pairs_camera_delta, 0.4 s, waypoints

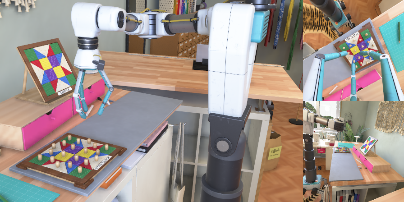R -194 34 999, -5 93 35, -99 -1 -11, 46, tips 0 -30 199, 25 14 200, -25 14 199. Base. Camera 572, 4 -93 -36

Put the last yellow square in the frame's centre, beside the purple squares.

position x=+9 y=-27 z=-13 rotation rx=-0.1 ry=+0.1 rz=-0.4 grip=+5 thumb thumb_x=+0 thumb_y=-2 thumb_z=+0 index index_x=+2 index_y=+1 index_z=+0 middle middle_x=-2 middle_y=+1 middle_z=+0 | base forward=+0 left=+0 turn_left=+0.0
